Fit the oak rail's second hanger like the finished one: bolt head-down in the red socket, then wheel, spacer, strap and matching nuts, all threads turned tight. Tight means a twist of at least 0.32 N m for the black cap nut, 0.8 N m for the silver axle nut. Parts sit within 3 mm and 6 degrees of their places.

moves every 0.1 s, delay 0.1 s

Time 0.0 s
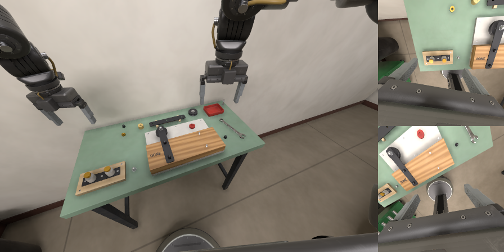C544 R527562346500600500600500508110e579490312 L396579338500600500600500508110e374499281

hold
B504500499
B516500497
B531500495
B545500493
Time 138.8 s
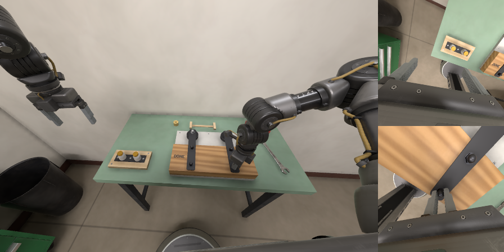C544 R553631323500600500568500574016e607534326 L396579338500600500600500508110e374499281

R501500500500514500500
hold
R499500499500496500500
R499500499500475500500e497497500
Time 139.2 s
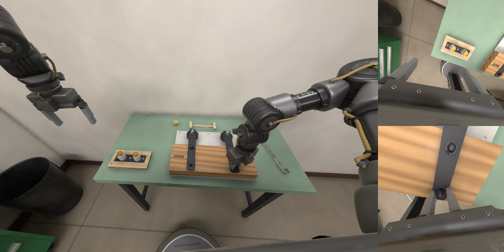C544 R553632323500600500592500538027e607535326 L396579338500600500600500508110e374499281

R499500500500453500500
R500500500500442500500
R500500500500440500500
R501500500500440500500e499498500
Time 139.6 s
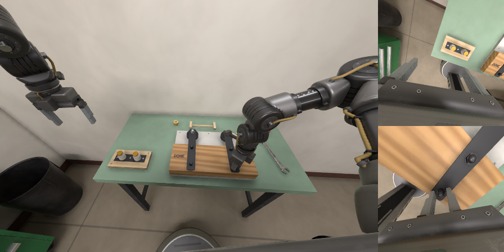C544 R553631323500600500558500581027e607534326 L396579338500600500600500508110e374499280

R500500500500439500500
R500500500500440500500
R500500500500440500500e500499500
R500500500500440500500
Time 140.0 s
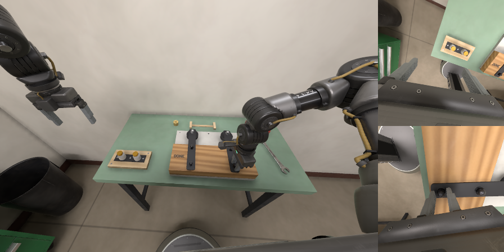C544 R553631323500600500475500597027e606534326 L396579338500600500600500508110e374499280

R500500500500439500500
R500499500500440500500
R500500500500440500500e500498500
R500500499500439500500
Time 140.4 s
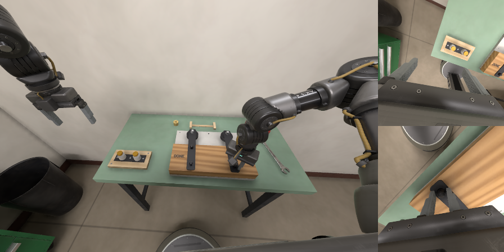C544 R553631323500600500410500544027e606534326 L396579338500600500600500508110e374499280

R500500500500440500500
R500499500500440500500e501499500
R500500500500440500500
R500500500500440500500
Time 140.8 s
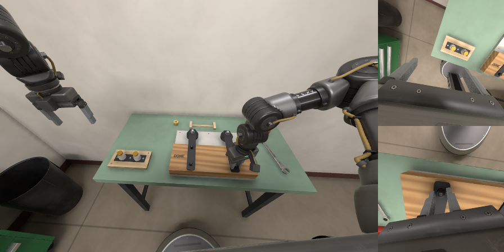C544 R553631323500600500409500459027e606534326 L396579338500600500600500508110e374499280

R500500500500440500500e500499500
R500500500500440500500
R500500500499440500500
R500500500499439500500e500499500
